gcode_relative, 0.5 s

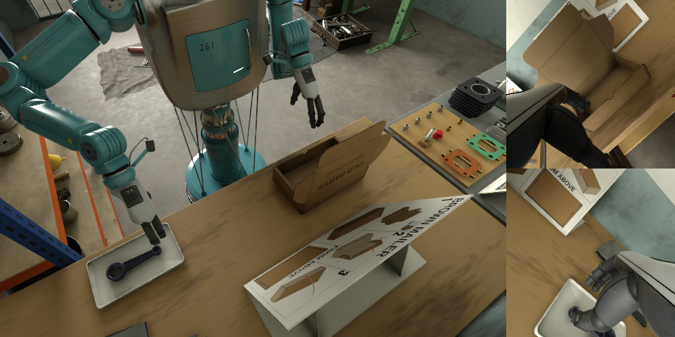R 506 -364 105, -1 0 -100, 100 2 -1, 46, tips 15 17 124, 21 77 125, 4 78 125. L 381 150 131, 0 0 -100, -100 0 0, 96, tips 15 12 123, 21 -106 124, 4 -106 125. Base. Camera 894 -293 722, -54 28 -80, 48 87 -3

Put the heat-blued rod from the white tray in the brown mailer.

T1 G91 G1 X21.1 Y-83.9 Z-31.0 A-0.1 B-0.1 C1.7 S46.0
T1 M100 (thumb) 0.0 -3.6 0.2
T1 M100 (index) 0.0 -0.1 -0.5
T1 M100 (middle) 0.0 -2.1 0.2
